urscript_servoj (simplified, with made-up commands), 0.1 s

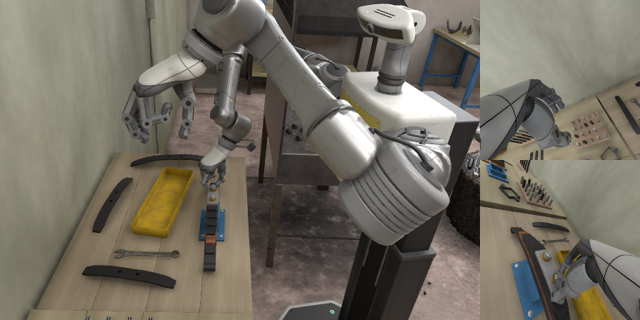R joints 89 77 -117 131 -151 36 -100, 459 -259 148, -1 -2 -100, 90 44 -2, 3, tips 18 38 121, 19 65 123, 7 48 68, -11 46 60. L joints 96 70 -51 111 85 -97 62, 620 232 624, 0 0 -100, -100 0 0, 49, tips 13 -18 134, 25 -83 135, 6 -83 135, -11 -44 71. Torso joints 815. Base. Camera 624 850 939, -19 -83 -52, -98 19 5
right: servoj([1.5472, 1.3395, -2.0371, 2.2782, -2.6269, 0.6326, -1.7457])
right: rq_move(248)
right: set_thumb([0.018, 0.038, 0.121])
right: set_index([0.019, 0.065, 0.123])
right: set_middle([0.007, 0.048, 0.068])
right: set_ring([-0.011, 0.046, 0.060])
left: servoj([1.6772, 1.2195, -0.8935, 1.9399, 1.4815, -1.6936, 1.0858])
left: rq_move(134)
left: set_thumb([0.013, -0.018, 0.134])
left: set_index([0.025, -0.083, 0.135])
left: set_middle([0.006, -0.083, 0.135])
left: set_ring([-0.011, -0.044, 0.071])
set_torso([0.815])
set_base([0.000, 0.000, 0.0000])

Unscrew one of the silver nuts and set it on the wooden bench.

right: servoj([1.7464, 1.2679, -2.3359, 2.1050, -2.4723, 0.1143, -2.2095])
right: rq_move(255)
right: set_thumb([0.019, 0.048, 0.118])
right: set_index([0.020, 0.055, 0.119])
right: set_ring([-0.011, 0.046, 0.061])
left: servoj([1.6770, 1.2207, -0.8933, 1.9374, 1.4820, -1.6936, 1.0825])
left: set_index([0.026, -0.083, 0.136])
left: set_middle([0.006, -0.084, 0.135])
left: set_ring([-0.011, -0.044, 0.072])
set_torso([0.814])
